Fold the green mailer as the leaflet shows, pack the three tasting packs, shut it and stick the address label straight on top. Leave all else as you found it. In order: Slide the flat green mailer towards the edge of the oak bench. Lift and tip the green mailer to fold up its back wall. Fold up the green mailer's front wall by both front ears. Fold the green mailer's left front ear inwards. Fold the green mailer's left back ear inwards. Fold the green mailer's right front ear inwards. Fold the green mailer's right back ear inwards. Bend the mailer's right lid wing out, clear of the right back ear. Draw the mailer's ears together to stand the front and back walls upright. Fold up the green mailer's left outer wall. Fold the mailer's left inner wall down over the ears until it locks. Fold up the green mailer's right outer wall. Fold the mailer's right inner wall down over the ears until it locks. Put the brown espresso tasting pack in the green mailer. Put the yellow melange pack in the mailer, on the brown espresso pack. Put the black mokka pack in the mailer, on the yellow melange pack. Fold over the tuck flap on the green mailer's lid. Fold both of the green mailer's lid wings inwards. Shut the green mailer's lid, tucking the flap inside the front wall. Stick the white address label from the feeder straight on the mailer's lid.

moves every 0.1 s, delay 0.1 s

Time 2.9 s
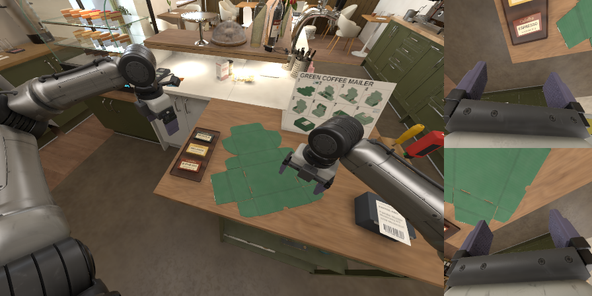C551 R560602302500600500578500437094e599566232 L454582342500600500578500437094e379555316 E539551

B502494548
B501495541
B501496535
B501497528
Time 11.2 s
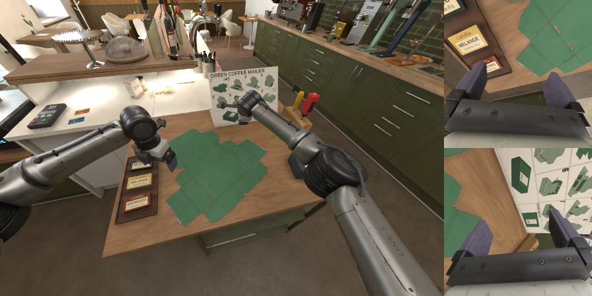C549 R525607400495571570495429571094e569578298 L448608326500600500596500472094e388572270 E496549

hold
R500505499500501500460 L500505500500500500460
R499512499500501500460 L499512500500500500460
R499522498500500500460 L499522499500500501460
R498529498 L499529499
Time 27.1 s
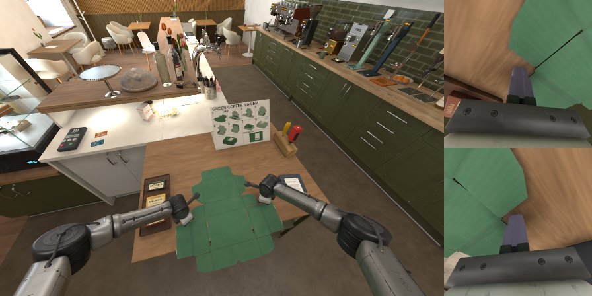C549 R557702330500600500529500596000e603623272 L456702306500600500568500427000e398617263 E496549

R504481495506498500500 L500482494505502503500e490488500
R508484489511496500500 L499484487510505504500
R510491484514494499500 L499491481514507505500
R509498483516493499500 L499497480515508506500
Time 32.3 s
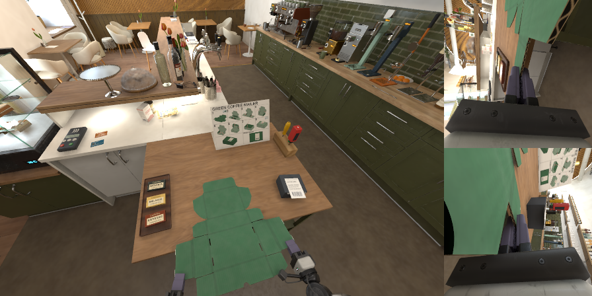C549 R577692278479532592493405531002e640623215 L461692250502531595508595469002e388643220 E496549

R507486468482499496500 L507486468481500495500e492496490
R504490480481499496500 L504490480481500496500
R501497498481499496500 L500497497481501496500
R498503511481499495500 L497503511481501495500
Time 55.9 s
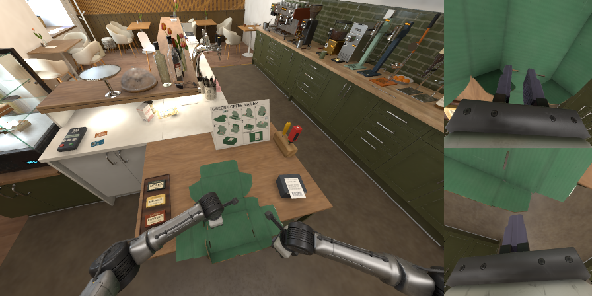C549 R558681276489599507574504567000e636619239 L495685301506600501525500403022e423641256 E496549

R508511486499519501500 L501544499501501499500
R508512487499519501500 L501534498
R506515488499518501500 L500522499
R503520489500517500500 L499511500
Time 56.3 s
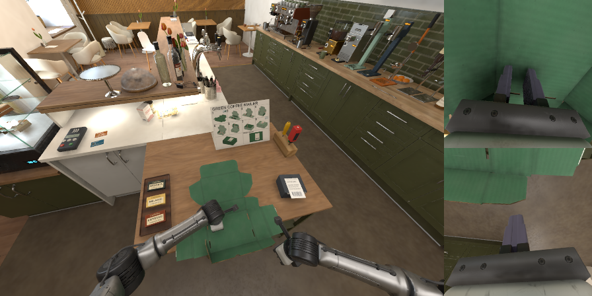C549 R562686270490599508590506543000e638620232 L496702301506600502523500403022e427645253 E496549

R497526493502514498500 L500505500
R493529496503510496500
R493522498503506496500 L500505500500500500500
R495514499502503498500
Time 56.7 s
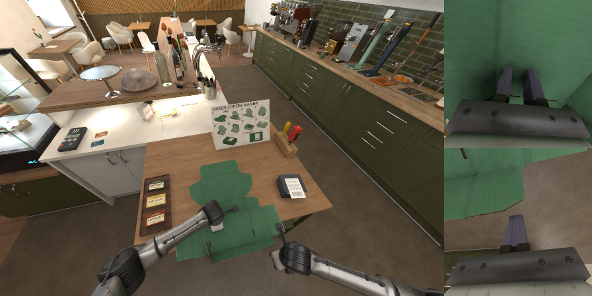C549 R560697267495599513597502525000e634627228 L496703301506600502523500403022e428645252 E496549

R498506500501502499500
hold
hold
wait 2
R500499505
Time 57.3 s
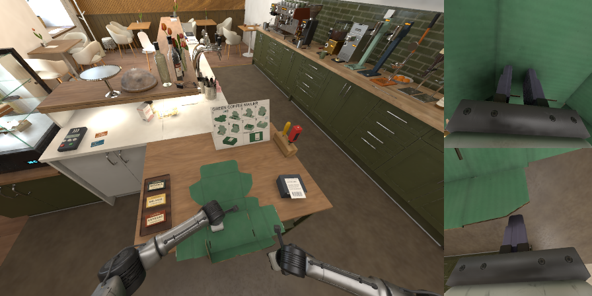C549 R559700267497599514597500523000e632631228 L496703301506600501523500403022e428645253 E496549

R500499512
R499498522
R497497530
R495496534
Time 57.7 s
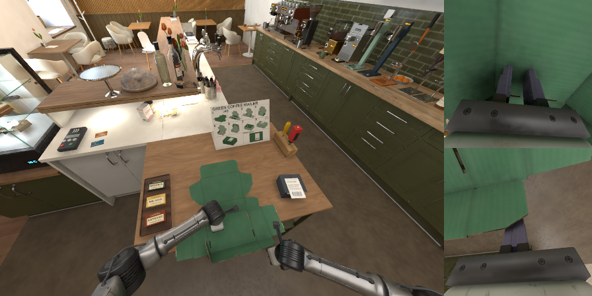C549 R559699272497599514597500523000e631631230 L496703301506600501523500403022e428645253 E496549

R492496534e487503522
R487497532499500500500
R481498528
R474498520497500499500
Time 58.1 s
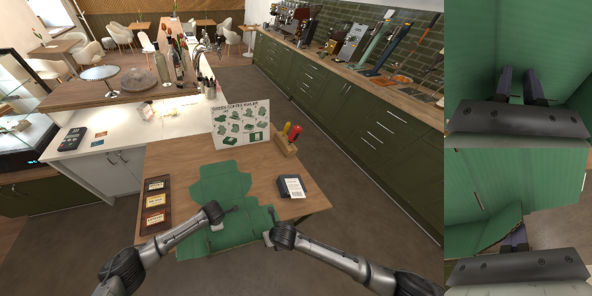C549 R555698286497599513597500523000e625633239 L496703301506600502523500403022e428645253 E496549

R469499511496500499500
R466499503495500499500
R467500495493500498500
R468501490494500498500
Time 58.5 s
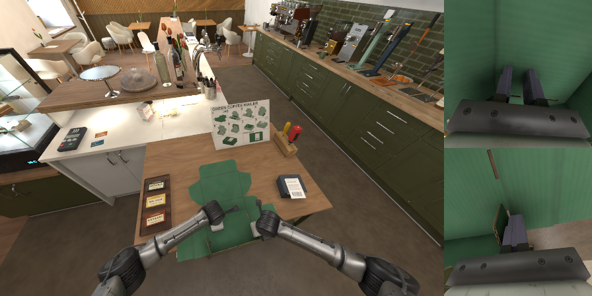C549 R543697292498600507597500523000e613638247 L496703301506600502523500403022e428645253 E496549

R472502486495500499500
R481502486
R489500490
R496493497
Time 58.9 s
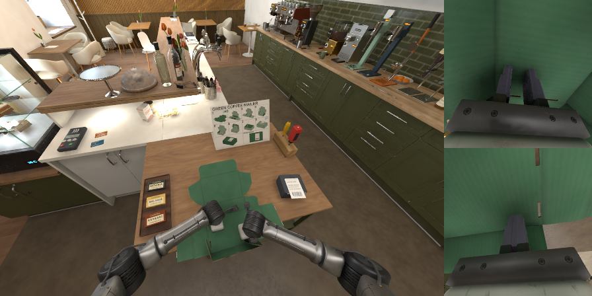C549 R531698288500600500597500523000e603643250 L496703301506600502523500403022e428645252 E496549

R499482502502500500500
R501467507503500501500e507489510
R503457510503500502500
R513458517502500506500
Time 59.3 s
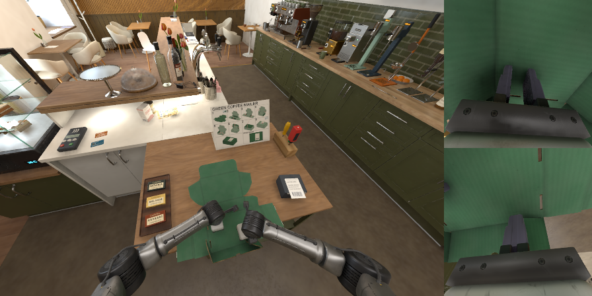C549 R530692287500600502597500523000e604641252 L496703301506600502523500403022e428645253 E496549

R524468522499500511500
R533481527496500514500
R536492531494499516500
R534501535493499517500
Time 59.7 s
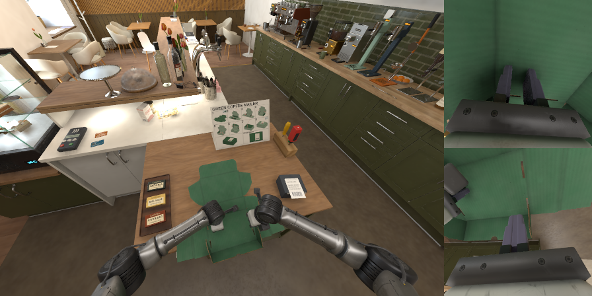C549 R539676297485599502596514523000e615633253 L496703301506600502523500403022e428645252 E496549

R530507539494500516500
R525512541495500515500
R520517543495500514500
R511522543496500512500
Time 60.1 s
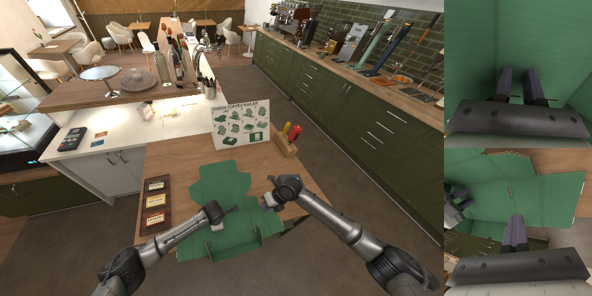C549 R551677312464593494591536522000e619629252 L496703301506600502523500403022e428645252 E496549

R503527543497500509500
R496530540498500506500
R491531536499500505500
R483529520499500508500
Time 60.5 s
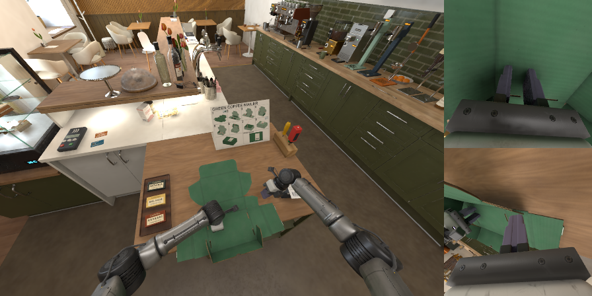C549 R555689333448584488582554519000e605632263 L496703301506600502523500403022e428645253 E496549

R475525502498500511500
R481517483498499512500
R491506470500499511500
R501499463503500509500
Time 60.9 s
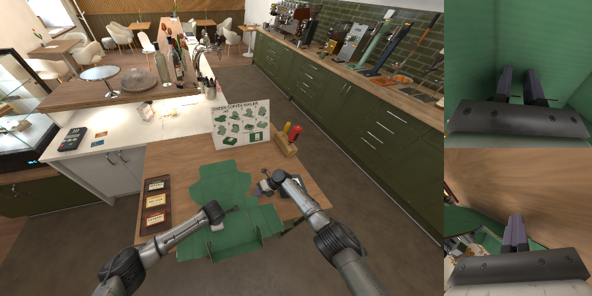C549 R548698337437576486574565517000e591635267 L496703301506600502523500403022e428645252 E496549

R500500457504500507500
R494500457506500501500e533510461
R488499461507500494500
R483500466507501488500
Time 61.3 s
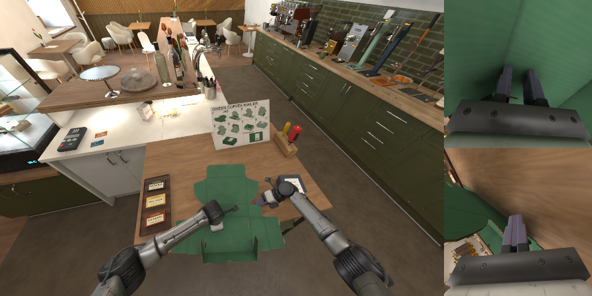C549 R547696322428569491566572522000e605641251 L496703301505600501523500403022e428645252 E496549

R479505471506502485500
R475508477505502483500
R473510482504502482500
R482501492505503481500
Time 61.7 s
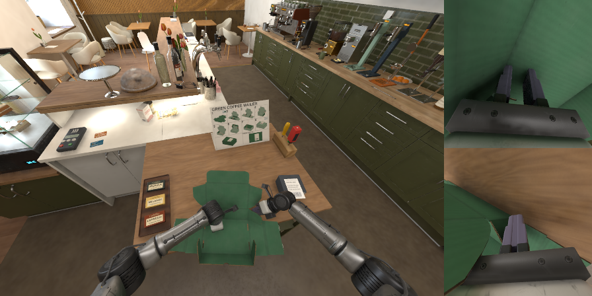C549 R541696311445583499580554526000e612641245 L496703301506600502523500403022e428645253 E496549

R483500494504502481500
R480502494502501480500
R479502497502502480500 L502506496
R474502498501501481500
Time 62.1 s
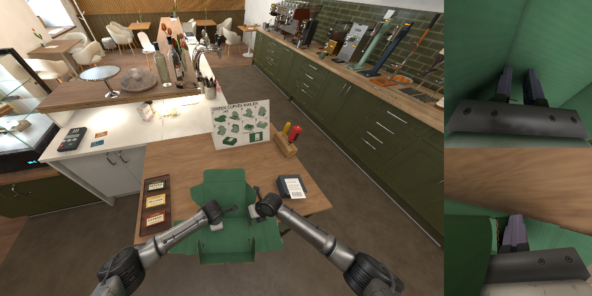C549 R536697309469595506593528525000e607641249 L495703301505600501523500403022e427645253 E496549

R473502500500500482500
R475502499499499487500
R482502499499499491500
R487502497
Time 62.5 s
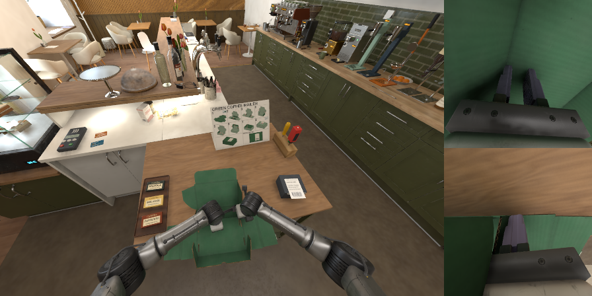C548 R529697311493599508597505522000e594643257 L495703301505600501523500403022e427645252 E496549

hold
R493502496500498499500
hold
hold
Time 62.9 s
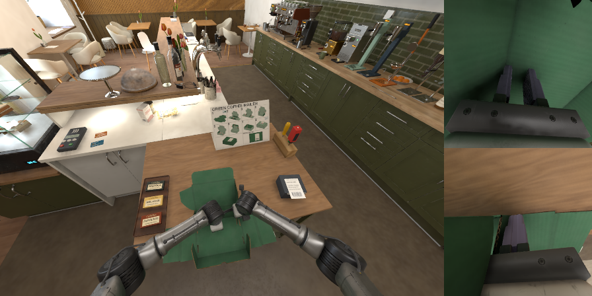C548 R526697311498600507598500521000e591643258 L495703301505600501523500403022e427645252 E496549

R490502492499499500500
R487502487498500500500
R480503478497500500500
R476504472496501500500 L501504497500499499540
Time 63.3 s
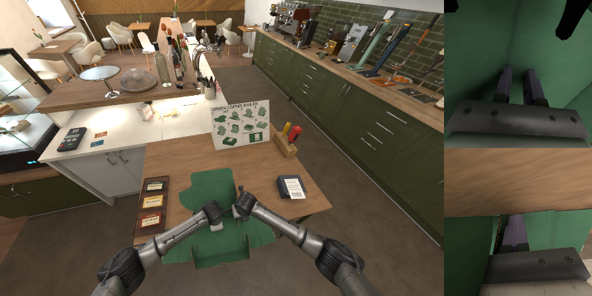C548 R525697310499600507598500520000e591643258 L495703301505600501523500403022e427645252 E496549

R471504467495501500500 L498497497500500498540
R475504470496501499500 L492487496500501499540
R481505473498501499500 L486471497501502499540
R484510472498500499500 L485455499501503499540
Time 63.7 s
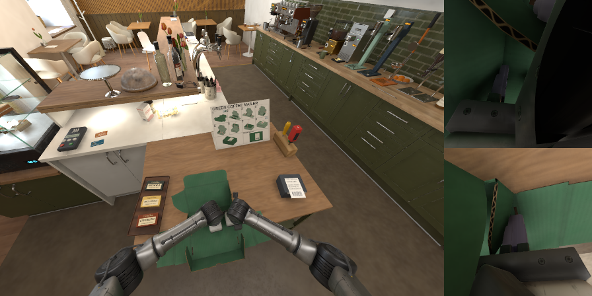C549 R517698300499600502599501516000e586647256 L493701299505600501522499402036e425645252 E496549

R489514479 L481450497499504500540
R495514490 L476453495497503501540
R500509498 L466466494493502503500
R502508498 L461477493490502504500
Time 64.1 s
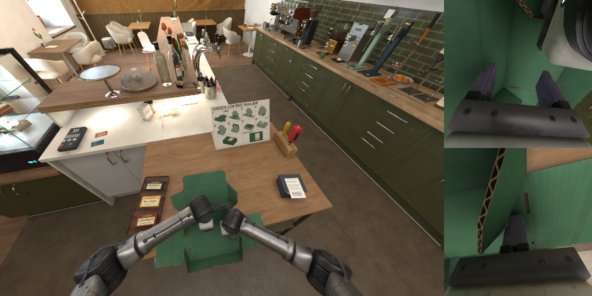C549 R512702292499600500599501516000e583650252 L486684298507600501517499401068e414639253 E496549

R503506499499501499500 L467487494490501503500
L478493496493500502500
L489497498
L497499499498500501500
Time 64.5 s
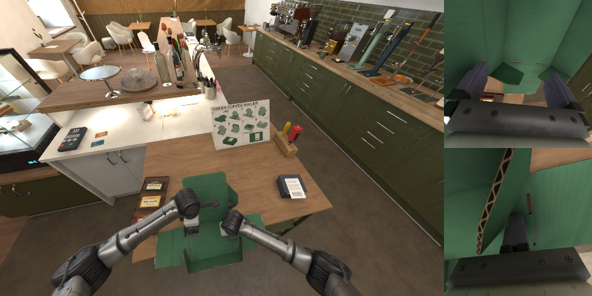C549 R511703292499600501599501516000e583650252 L472676295503599488515488402094e405635253 E496549

hold
L500500500
L500500500500500500460
L500500500500500500460
L500500499500500500460
